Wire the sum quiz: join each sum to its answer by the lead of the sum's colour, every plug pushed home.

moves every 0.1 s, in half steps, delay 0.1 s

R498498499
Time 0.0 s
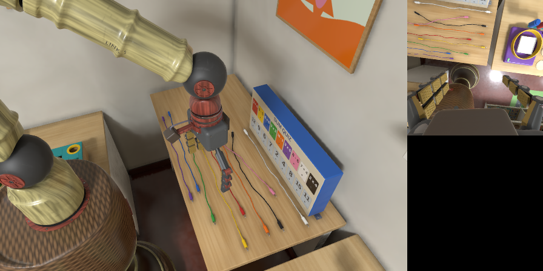C547 R496643351499600500547500412132e406521351

R498500499
R497508501e504512500
R497518501e502524501
R496530500e503536499
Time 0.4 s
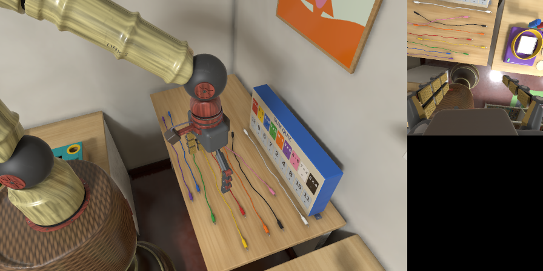C547 R496645351499600500547500412132e406522351

R498536499e504540500
R498546499e509544501
R498548499e509544501
R497544501e506544502
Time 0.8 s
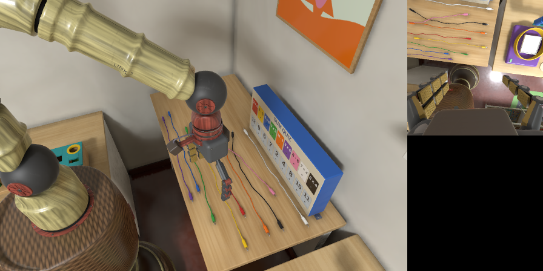C547 R496654351499600500547500412132e406530351

R497542501e504544500
R496540500e504544500
R497538498e503542499
R498536499e504542500
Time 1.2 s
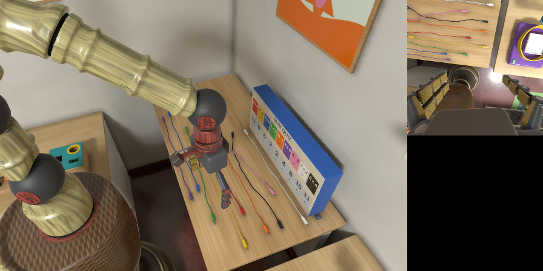C547 R496664351499600500547500412132e407539351

R498536499e504542500
R497538501e504542500
R497538501e504542500
R497538501e504542500
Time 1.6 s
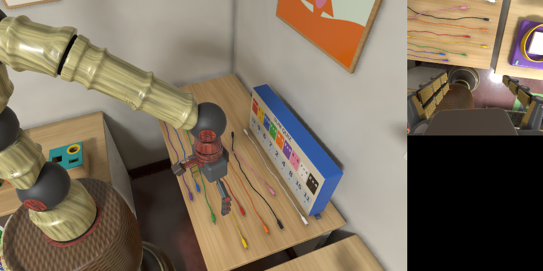C547 R496673351499600500547500412132e407548351

R498538499e504542500
R498538499e504542500
R498538499e504542500
R498538499e504542500
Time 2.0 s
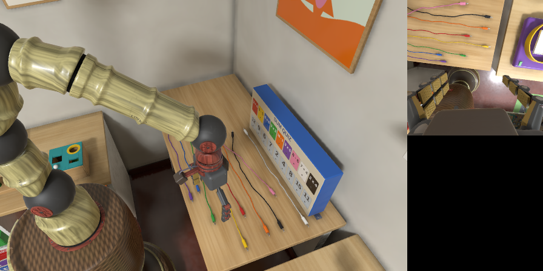C547 R496682351499600500547500412132e407557351

R497538501e504542500
R497536501e504542500
R497536501e503540499
R498532499e503540499
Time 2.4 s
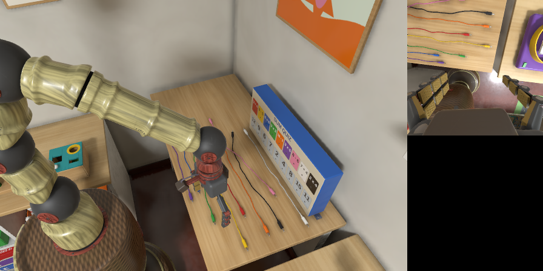C547 R496690351499600500547500412132e407565351

R498526499e500538500
R498516499e497530501
hold
hold
